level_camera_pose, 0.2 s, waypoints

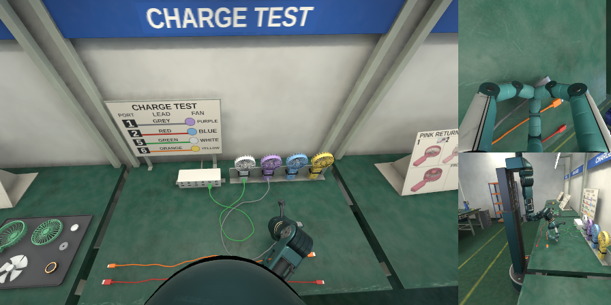R 239 733 242, 48 85 19, 72 -26 -65, 0, tips 0 -9 138, 6 3 136, -9 5 138. Base. Head -3 48. Camera 770, 0 74 67, 100 0 0
R560683311548585519572474435000t500500500i500500500m500500500 B500500500 E500500

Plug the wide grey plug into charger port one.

R559679311548585520572474436000t500511492i489494491m513493489
